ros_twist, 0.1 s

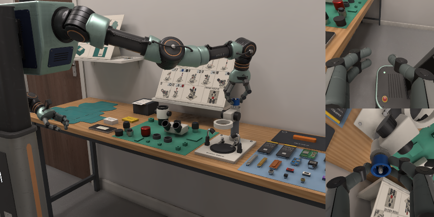R 521 -663 199, 19 16 -97, -62 79 1, 28, tips 0 -22 145, 12 23 146, -12 23 147. L 217 91 67, 0 -88 -47, -100 0 0, 30, tips 0 24 145, 12 -23 146, -12 -23 146. Base. Camera -756 -1019 532, 84 47 -27, 48 -87 -3

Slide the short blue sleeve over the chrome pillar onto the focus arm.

right_twist: {linear: {x: -0.002, y: 0.003, z: -0.034}, angular: {x: 0.00, y: 0.00, z: 0.00}}
right_gripper: {position: 0.013}
right_thumb: {thumb_x: 0.000, thumb_y: 0.000, thumb_z: 0.000}
right_index: {index_x: 0.000, index_y: 0.000, index_z: 0.000}
right_middle: {middle_x: 0.000, middle_y: 0.000, middle_z: 0.000}
left_twist: {linear: {x: 0.000, y: 0.000, z: 0.000}, angular: {x: 0.00, y: 0.00, z: 0.00}}
left_gripper: {position: 0.029}
left_thumb: {thumb_x: 0.000, thumb_y: 0.000, thumb_z: 0.000}
left_index: {index_x: 0.000, index_y: 0.000, index_z: 0.000}
left_middle: {middle_x: 0.000, middle_y: 0.000, middle_z: 0.000}
cmd_vel: {linear: {x: 0.000, y: 0.000}, angular: {z: 0.00}}
